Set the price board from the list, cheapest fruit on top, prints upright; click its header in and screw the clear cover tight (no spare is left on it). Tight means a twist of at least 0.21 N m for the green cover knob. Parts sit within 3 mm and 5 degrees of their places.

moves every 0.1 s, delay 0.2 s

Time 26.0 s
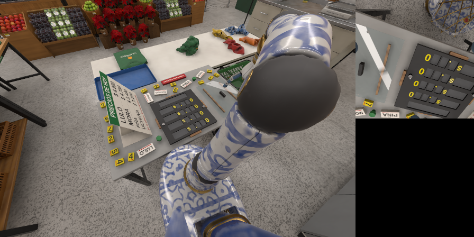C558 R573601347500600500405500468142t500418647i571541647m429541647e535532275

hold
R493502504t500506500i495497500m505497500
R481504509t500512500i490494500m510494500
R467508516500506500500t500511500i490494500m510494500
R456512521500514500500t500509499i491495499m509495499
R451515523500523500500t500506500i491495500m509495500
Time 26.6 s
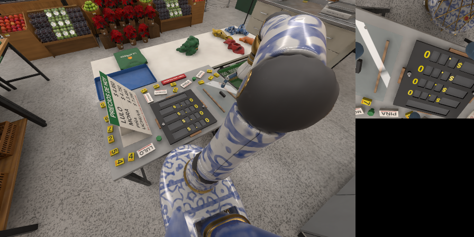C558 R568602349500600500405500469129t500427647i563536647m437536647e535532275

R452515522500530501500t500505500i490495500m510495500
R454516521501535501500t500506500i490494500m510494500
R456517521501537501500t500507500i490494500m510494500
R457517520501538501500t500508500i490494500m510494500
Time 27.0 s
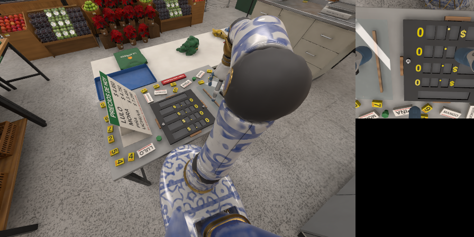C558 R548608358500600499400500505106t500436647i551530647m449530647e531532279

R458518520501538501500t500508500i496498500m504498500
R459518520501539501500t500508500i496498500m504498500
R459518520501539501500t500508500m503498500e472507519
R459518520501539501500t500498500m502499500
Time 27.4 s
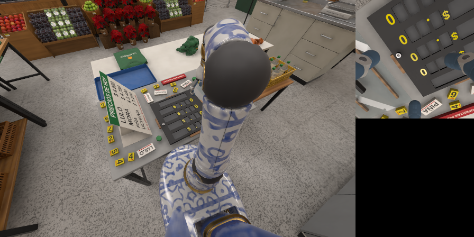C558 R529616366500600500418500557085t500446647i542524647m458524647e523533286

R459518520501538501500t500508499i486492497m514492497
R460519519501538501500t500503500i499499500m501500500
R459518520502539500500t500505500
R458518520502539500500m494503501
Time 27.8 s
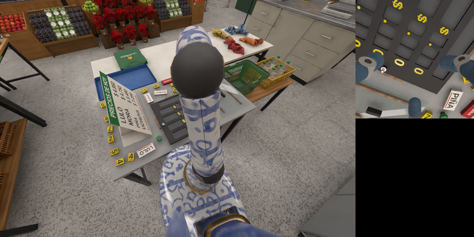C558 R512624374500600500462500592068t500453646i534520646m466520646e511537294

R458518520502538501500e464522516
R459519520502537501500
R457519521501537501500
R456519522501536500500
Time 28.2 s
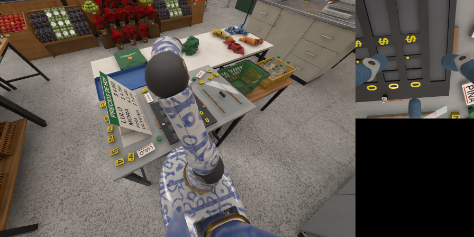C558 R494632382501600502517498598074t500455647i539522647m461522647e496545302

R454519523501535500500
R452519523502533500500
R451520524502530501500
R451522525502525501500
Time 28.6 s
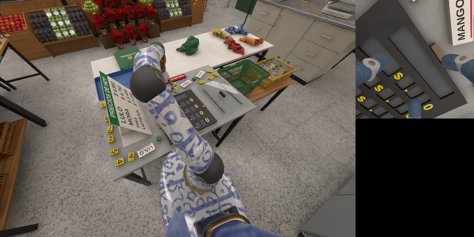C558 R475641391503600501564497577074t500455647i539522647m461522647e482559309

R451526525502519501500
R461528520501511501500
R475528513501504501500
R488520507501501501500
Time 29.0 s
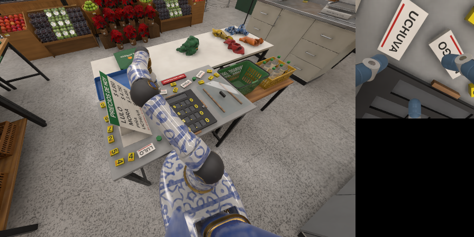C558 R454651400504600501586496551074t500455647i539522647m461522647e474577319

R496509503
hold
hold
hold
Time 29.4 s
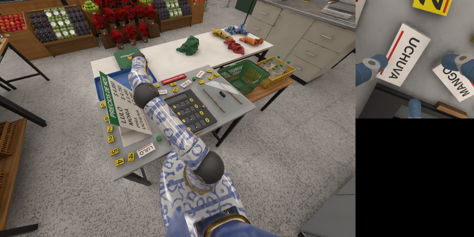C558 R449658402503600501587497549074t500455647i539522647m461522647e473586324

hold
Rt500489500i489494500m511494500
Ri489494502m511494502
Ri489494501m511494501
Ri488493500m512493500
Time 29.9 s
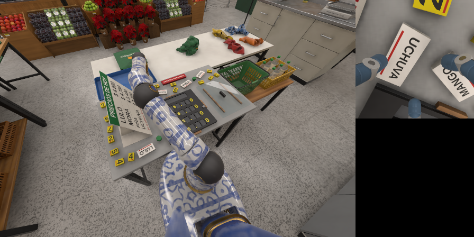C558 R449658402503600502587497549073t500452647i537521647m463521647e473585324

Ri487493499m513492499
Ri490494499
hold
Rm502499499
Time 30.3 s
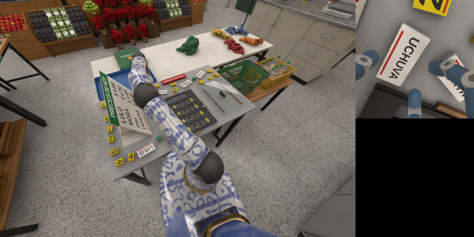C558 R449658402503600502587497549055t500444647i522513648m478513648e473585324

hold
hold
R500506500
R500513499
R500520499
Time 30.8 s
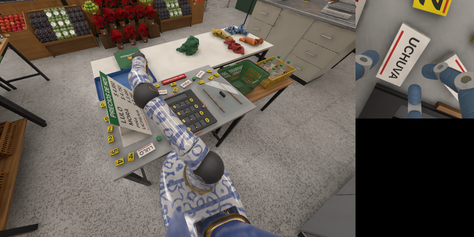C558 R449658402503600502587497549046t500444647i516509647m483509646e473585324

R500522499e494510500
R500515500e496508500
Re498503500
hold
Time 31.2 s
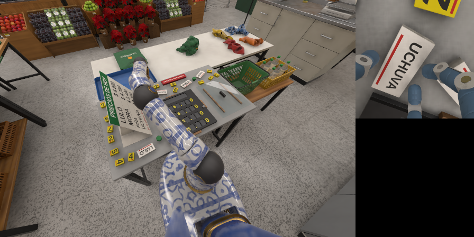C558 R449666402503600501587497549046t500444647i516509647m483509646e471588324

hold
Rt500509500i497498500m503498500
hold
Ri497498500m503498500
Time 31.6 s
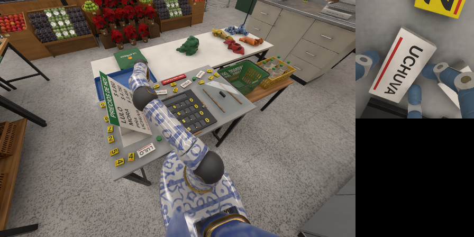C558 R449667402503600502587497549046t500444647i516509647m483509646e471589324

Rt500504500i497498500m503498500
Rt500506499
Rt500509499i497498500m503498500
Rt500510499m503498500
Rt500510499i498497500
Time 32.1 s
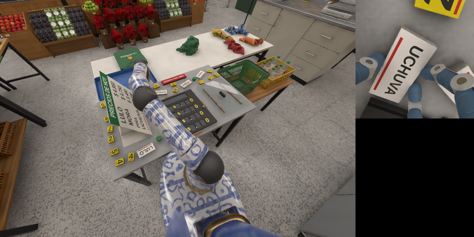C558 R449667402503600502587497549037t500452647i513508648m486508647e471589324

Rt500510499i499495500m502496500
Ri499493500m501494500
hold
hold
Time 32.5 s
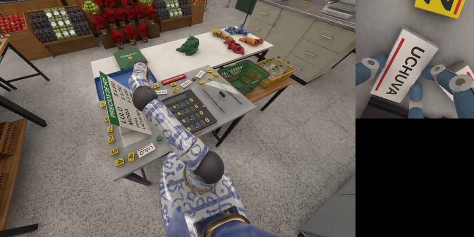C558 R449667402503600502587497549037t500454647i513509649m487510649e471589324

R500495500
R501488499
R506479493500499500500
R511472484500496500500
R520472471500489500500
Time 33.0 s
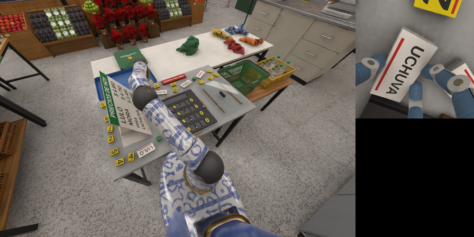C558 R450665402503600502587497549037t500453647i514509650m487509650e471588324

R528478461500481499500
R533486455500474499500e507454459
R533492454499470499500
R532496455499467498500
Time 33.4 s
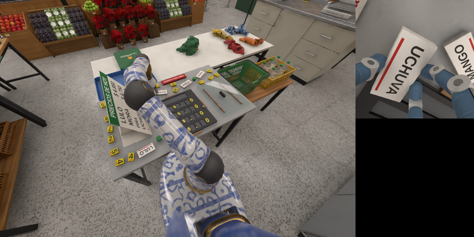C558 R457654391502600503578496562036t500453647i514509650m487509650e471571312

R531498456500466498500
R531499457500465498500
R531499458500465499500
R531500458500465499500
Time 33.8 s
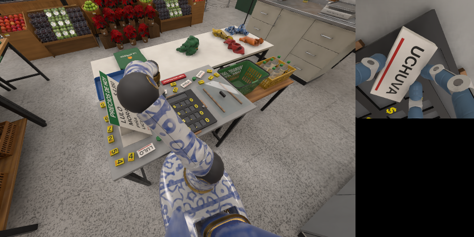C558 R471651373501600505542495590036t500453647i514509650m487509650e480553297

R531501457500465499500
R532502456500467499500e544477478
R532503455500469499500
R533506454500473499500
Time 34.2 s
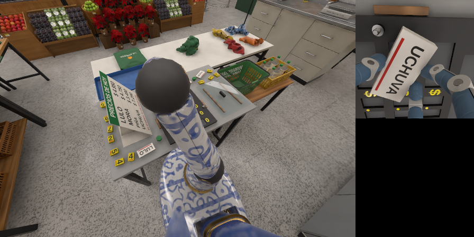C558 R484651355499600507493493599036t500453647i514509650m487509650e498539287

R532510456499479499500
R525515466499488499500
R515518479
R507512490
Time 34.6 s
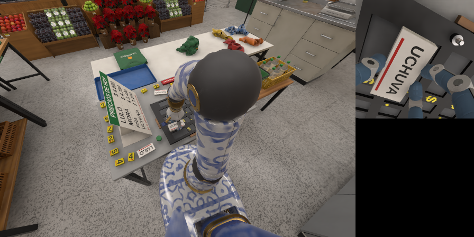C558 R498654337496600507456492589036t500453647i514509650m487509650e520533279

hold
R501500499500499500500
R500500500
hold
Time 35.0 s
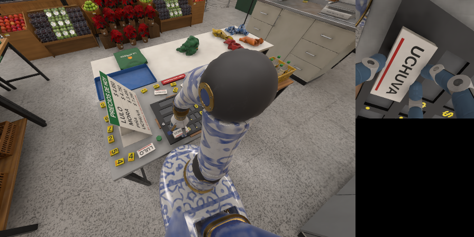C558 R503659331497600507452493588036t500453647i514509650m487509650e522532279

hold
R500501502500501501500
R499502503501502502500
R499503503
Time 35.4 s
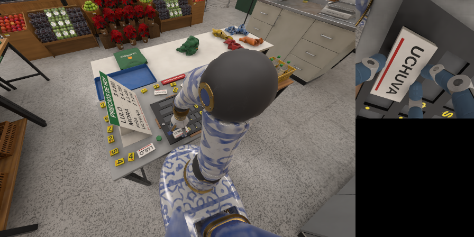C558 R503659331496600507452492587036t500453647i514509650m487509650e522532279

R500503501
R500502501
hold
hold
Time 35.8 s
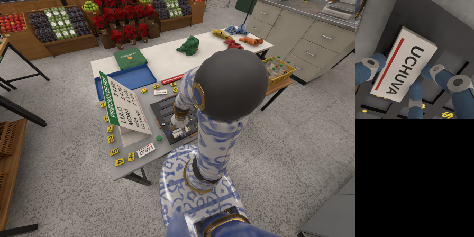C558 R502660332495600508453491588036t500453647i514509650m487509650e520533280

hold
R500496500
R500493500
hold
R500498499
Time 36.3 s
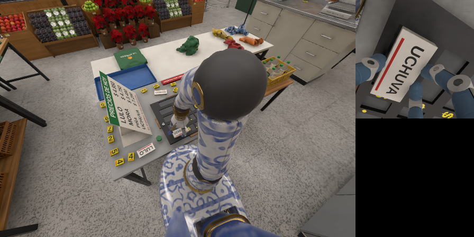C558 R503660332495600508453491588036t500453647i514509650m487509650e520533279

hold
hold
R501501500
R501502500
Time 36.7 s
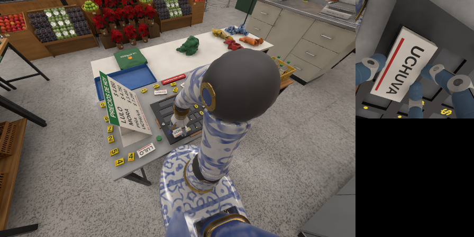C558 R502658332495600508453491588036t500453647i514509650m487509650e523532279

R500503500
R500504500
R500504501
R500504501
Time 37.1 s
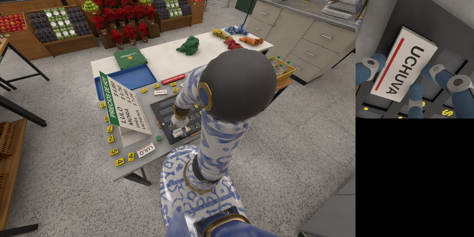C558 R503659332495600508453491588036t500453647i514509650m487509650e521532279

R500503501
hold
hold
R500496500
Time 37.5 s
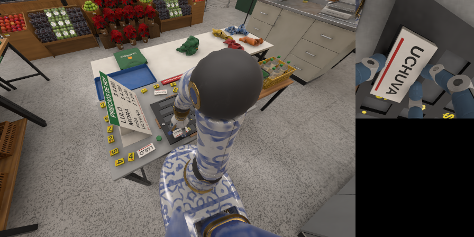C558 R503661332495600508453491588036t500453647i513509650m487509649e518533280

R500492499
hold
hold
hold
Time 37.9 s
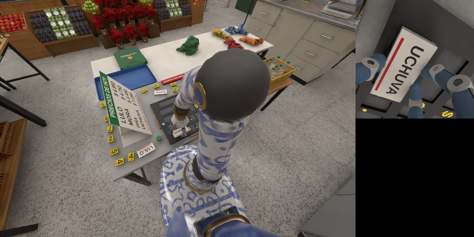C558 R503659332495600508453491588036t500453647i514509650m487509650e521532279

R500499500
hold
hold
R500501500
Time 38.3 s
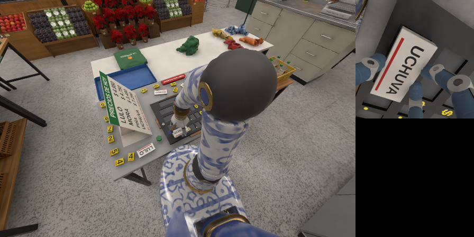C558 R503659332495600508453491588036t500453647i514509650m487509650e522532279

R501502499
hold
R500500500
hold
